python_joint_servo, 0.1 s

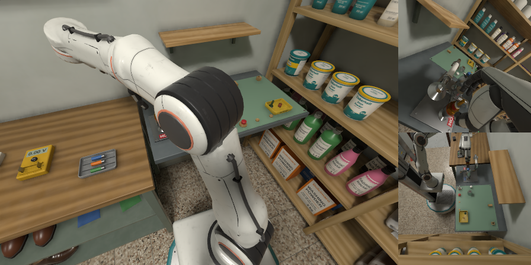R joints -33 18 77 -91 139 63, 547 146 1023, -3 -12 -99, 3 -99 12, 61, tips 21 25 176, 34 108 178, 9 108 178, -14 57 92, -30 55 84. Torso joints 352. Base. Head -17 49. Camera 16 134 1416, 63 -20 -75, -30 -96 0
arm.servo_j([-0.581, 0.316, 1.346, -1.581, 2.423, 1.106])
arm.gripper.move(0.061)
arm.move_thumb(0.021, 0.025, 0.176)
arm.move_index(0.034, 0.108, 0.178)
arm.move_middle(0.009, 0.108, 0.178)
arm.move_ring(-0.014, 0.057, 0.092)
arm.move_little(-0.030, 0.055, 0.084)
torso.move(0.352)
base.move(0.000, 0.000, 0.000)
head.move(-0.300, 0.849)

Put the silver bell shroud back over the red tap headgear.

arm.servo_j([-0.574, 0.302, 1.304, -1.654, 2.497, 1.000])
arm.move_thumb(0.021, 0.026, 0.176)
arm.move_index(0.034, 0.107, 0.178)
arm.move_middle(0.008, 0.107, 0.178)
arm.move_ring(-0.014, 0.057, 0.094)
